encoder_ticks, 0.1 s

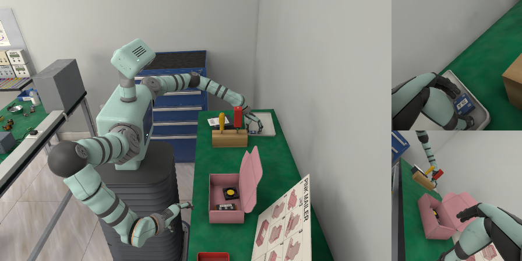R joints 37 129 -93 128 26 57 8, 264 -387 970, 35 35 -87, 61 61 50, 81, tips 13 -11 103, 18 88 105, 3 90 106. L joints 65 64 -77 69 108 -33 15, 613 335 848, -4 -21 -98, -99 17 0, 46, tips 13 -10 104, 17 -68 105, 3 -68 105. Torso joints 257. Base. Camera 389 -1016 1745, -7 84 -55, 100 4 -6
2466,3519,988,3505,2344,2697,2137,81,13,-11,103,18,88,105,3,90,106,2785,2776,1174,2833,3279,1668,2215,46,13,-10,104,17,-68,105,3,-68,105,257,0,0,2048

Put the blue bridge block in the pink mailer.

2466,3519,989,3505,2345,2696,2138,81,13,-10,103,18,88,105,4,89,106,2782,2773,1177,2828,3283,1666,2207,45,13,-10,104,18,-68,105,3,-69,105,257,0,0,2048
